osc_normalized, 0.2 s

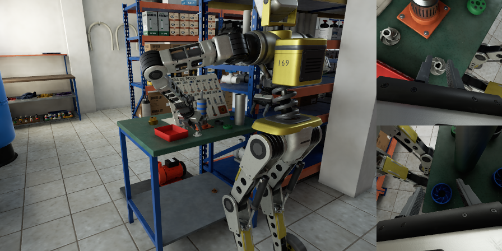R 320 -229 62, -22 67 -71, 95 31 0, 68. L 342 189 40, 25 -58 -78, -92 -39 -1, 29. Base. Camera -651 853 426, 81 -50 -30, -53 -85 -2

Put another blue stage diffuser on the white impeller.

[0.000, 0.000, 0.000, 0.000, 0.000, 0.000, -0.24, -0.001, 0.006, -0.058, 0.000, 0.000, 0.000, 0.47, 0.000, 0.000, 0.000]
